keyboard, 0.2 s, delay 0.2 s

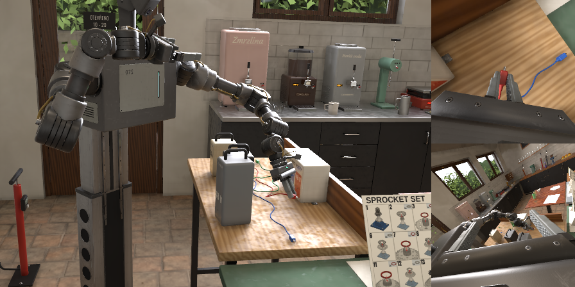R -90 94 1339, 68 7 73, 69 28 -67, 110. L 331 670 1667, 40 86 -31, -61 0 -79, 15. Base. Camera 757, 1 27 96, 100 -4 0

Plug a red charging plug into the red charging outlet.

L> r3 w20 i1 q8 j1 x15
